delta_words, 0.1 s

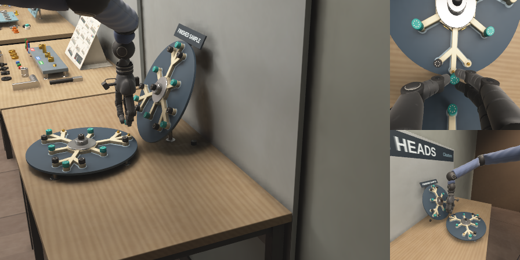R -258 706 1800, -3 100 7, -40 -7 91, 8, tips 0 -21 175, 15 9 177, -15 11 177. Base. Camera 822, -1 39 92, 100 2 0

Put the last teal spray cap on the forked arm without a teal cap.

R down 8 close 8t500528487i500480490m500480490 B500500500
